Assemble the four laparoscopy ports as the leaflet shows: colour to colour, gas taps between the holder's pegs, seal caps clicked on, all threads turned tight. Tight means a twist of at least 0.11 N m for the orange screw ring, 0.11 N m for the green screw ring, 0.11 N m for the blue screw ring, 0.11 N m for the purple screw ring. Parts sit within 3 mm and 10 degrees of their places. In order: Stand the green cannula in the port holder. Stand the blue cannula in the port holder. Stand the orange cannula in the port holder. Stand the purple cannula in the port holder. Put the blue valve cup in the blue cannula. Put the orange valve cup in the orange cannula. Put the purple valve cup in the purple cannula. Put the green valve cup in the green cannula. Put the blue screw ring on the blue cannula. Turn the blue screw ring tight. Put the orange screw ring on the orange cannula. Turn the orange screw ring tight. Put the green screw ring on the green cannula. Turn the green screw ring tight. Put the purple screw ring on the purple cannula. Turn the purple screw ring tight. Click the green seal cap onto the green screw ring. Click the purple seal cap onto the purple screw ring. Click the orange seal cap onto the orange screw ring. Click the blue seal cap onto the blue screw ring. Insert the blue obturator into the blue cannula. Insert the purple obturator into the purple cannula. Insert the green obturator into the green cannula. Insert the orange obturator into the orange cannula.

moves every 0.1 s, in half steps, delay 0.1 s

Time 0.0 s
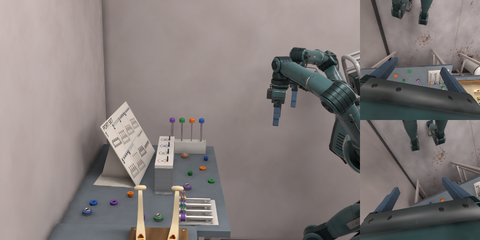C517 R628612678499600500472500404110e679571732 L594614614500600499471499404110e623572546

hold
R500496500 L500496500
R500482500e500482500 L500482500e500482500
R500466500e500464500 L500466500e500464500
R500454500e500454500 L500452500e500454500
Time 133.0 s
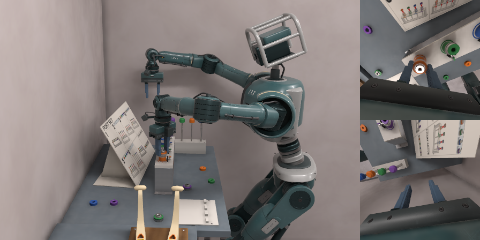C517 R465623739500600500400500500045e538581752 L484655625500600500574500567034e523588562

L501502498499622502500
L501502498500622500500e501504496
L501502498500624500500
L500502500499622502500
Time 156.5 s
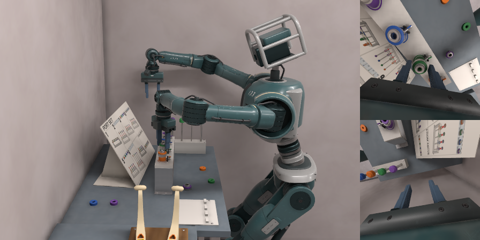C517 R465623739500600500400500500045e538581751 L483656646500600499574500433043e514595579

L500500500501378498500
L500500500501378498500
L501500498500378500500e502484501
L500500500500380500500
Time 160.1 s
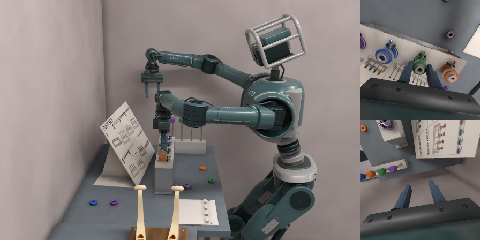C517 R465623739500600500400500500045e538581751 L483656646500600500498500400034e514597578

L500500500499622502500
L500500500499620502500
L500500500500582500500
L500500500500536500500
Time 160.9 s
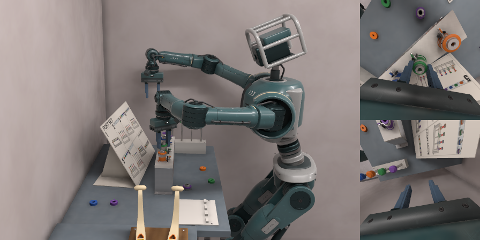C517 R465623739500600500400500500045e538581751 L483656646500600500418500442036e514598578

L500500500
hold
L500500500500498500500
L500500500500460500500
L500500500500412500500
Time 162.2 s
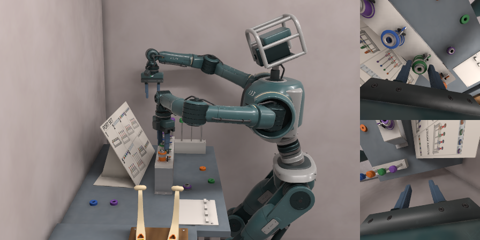C517 R465623739500600500400500500045e538581752 L483656646500600500564500424043e514596578

L500500500501376498500
L500502500501378498500
L500500500499376497500e501486503
L500500500499378497500
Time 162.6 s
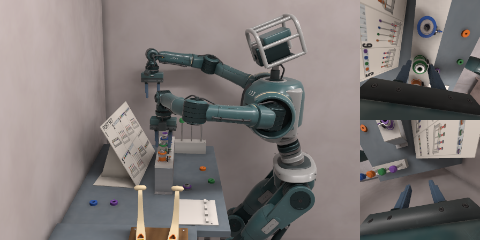C517 R465623739500600500400500500045e538581751 L483656646500600500600500503043e514595578

L500498500500378500500
L501502498500380500500
L500500500500378500500
L500500500501376498500
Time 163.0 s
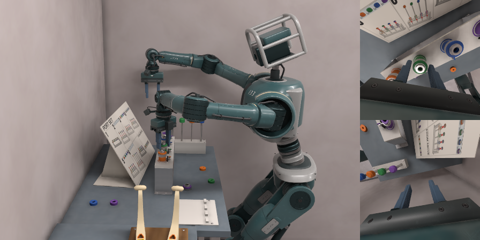C517 R465623739500600500400500500045e538581752 L484656646500600500561500580043e515592578

L500500500499378497500e502484505
L498500499498378499500
L500498500500380500500
L500500500500382500482
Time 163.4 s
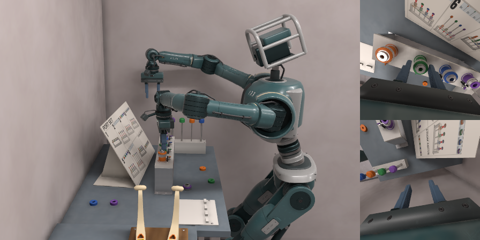C517 R465623739500600500400500500045e538581751 L483656646500600500475500597043e515590579

L500500500501418498500
L500500500500464500500
L500500500
L500500500500504500500
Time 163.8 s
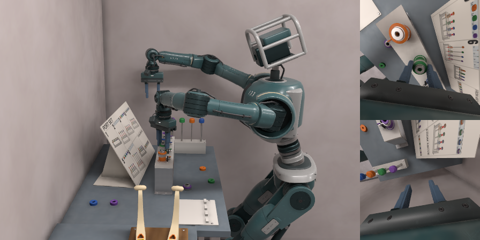C517 R465623739500600500400500500045e538581751 L483656646500600500425500566035e515589579

L500500500500542500500
L500500500500588500500
L500500500500614500500
L500500500500620500500e498506499
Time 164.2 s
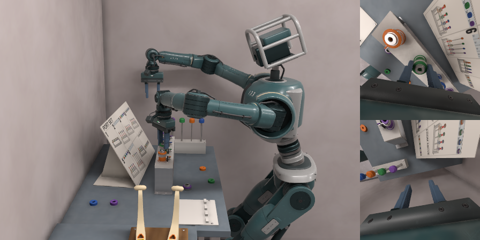C517 R465623739500600500400500500045e538581751 L483656646500600500449500586034e515590579

L500500500499622502500
L501500498499624502500
L501500498500624500500
L501500498500622500500
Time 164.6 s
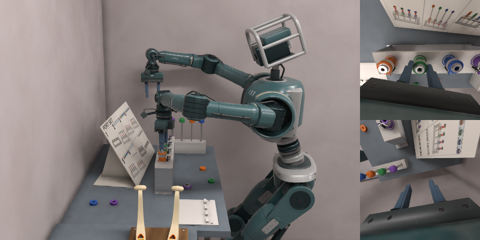C517 R465623739500600500400500500045e538581752 L483656646500600500535500594034e515592579

L500500500500622500500e501504498
L500500500500624500500
L500500500500624500500
L500500500502624501500
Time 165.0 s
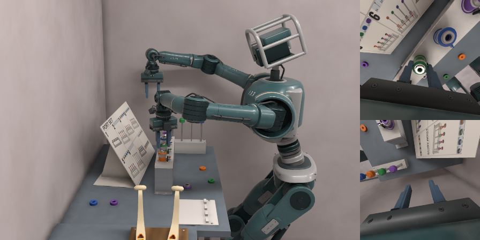C517 R465623739500600500400500500045e538581751 L483656646500600500595500531034e514593579

L501500498501622503500
L501500498499622502500e501500498
L500500500499624502500
L500500500500622500500
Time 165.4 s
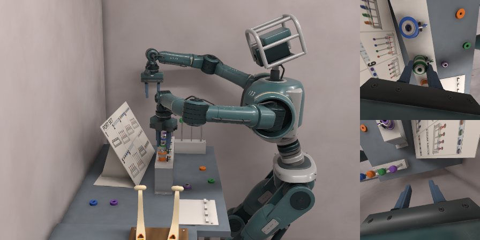C517 R465623739500600500400500500045e538581751 L483656646500600500583500445034e514595578

L500500500500622500500
L500500500499622502500
L500500500499622502500e500500500
L500500500500622500500
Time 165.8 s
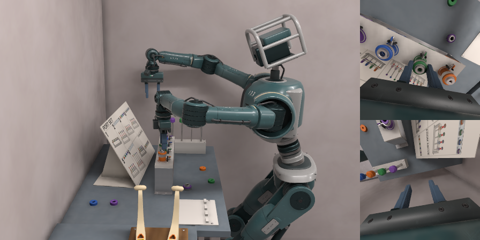C517 R465623739500600500400500500045e538581751 L483656646500600500509500400034e514597578

L500500500500624500500
L500500500499618502510
L500500500499582502509
L500500500500534500500
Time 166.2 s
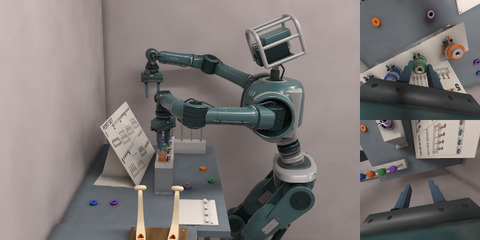C517 R465623739500600500400500500045e538581751 L483656646500600500428500430036e514598578

hold
L500500500500498500500
L500500500500462500500
L500500500500416500500e500492500
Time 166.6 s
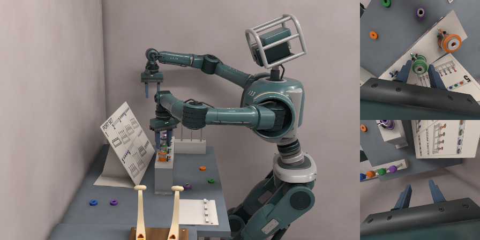C517 R465623739500600500400500500045e538581751 L483656646500600500419500441043e514599578

L500500500501392498500
L500500500501386498500
L501502498501386498500
L500500500500384500500e502488501
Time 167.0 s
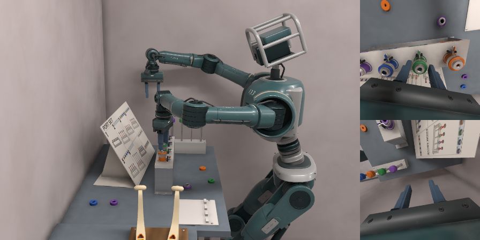C517 R465623739500600500400500500045e538581752 L483656646500600500476500403043e514598578

L500498500498384499500
L500498500498386499500
L500500500501386498500
L500500500501386498500
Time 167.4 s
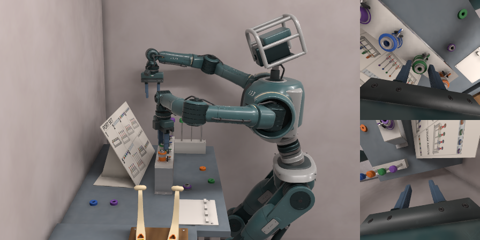C517 R465623739500600500400500500045e538581752 L483656646500600499556499417043e514596578

L500500500500386500500
L500500500500386500500
L500500500500384500500e502488501
L500500500500386500500
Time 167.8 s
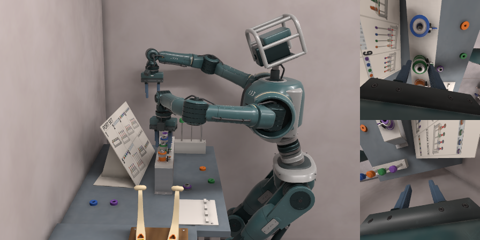C517 R465623739500600500400500500045e538581751 L484656646500600500599500487043e514595578

L500500500500386500500
L500500500501386498500
L500500500501384498500
L500500500501384498500
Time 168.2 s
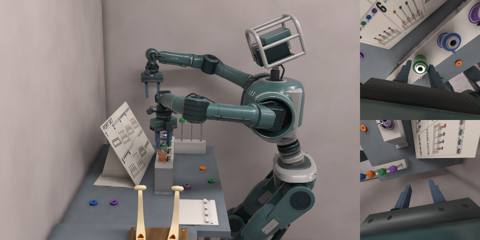C517 R465623739500600500400500500045e538581751 L483656646500600500576500565043e515593578

L500500500498384499500e501488503
L500500500498388499482
L500500500500424500500
L500500500500466500500
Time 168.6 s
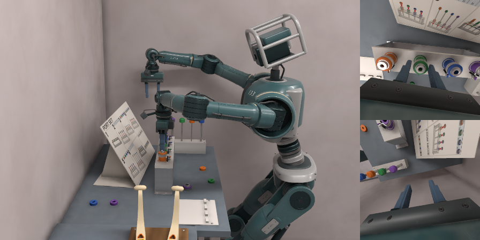C517 R465622739500600500400500500045e538581752 L483656646500600500503500600042e515591579

hold
hold
hold
L500500500500548500500
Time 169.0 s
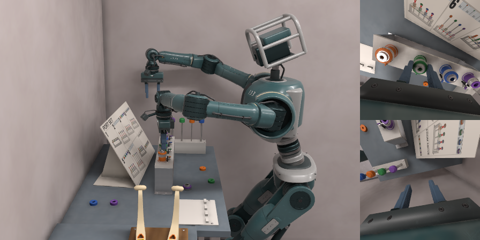C517 R465623739500600500400500500045e538581752 L483656646500600500488500599035e515591579

L500500500500594500500
L500500500500614500500e501502498
L499500497502614501500
L501500498502614501500
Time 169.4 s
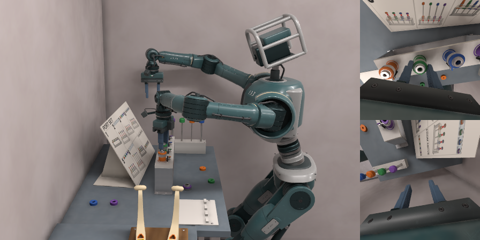C517 R465623739500600500400500500045e538581752 L484656646500600500550500586035e514592579

L500500500499616502500
L500500500499614502500
L500500500500614500500
L500500500500616500500e500500500
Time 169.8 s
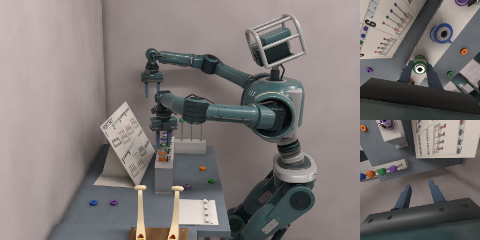C517 R465623739500600500400500500045e538581751 L483656646500600500598500520035e514594578

L500500500500616500500
L500500500499614502500
L500500500500614500500
L500500500500616500500
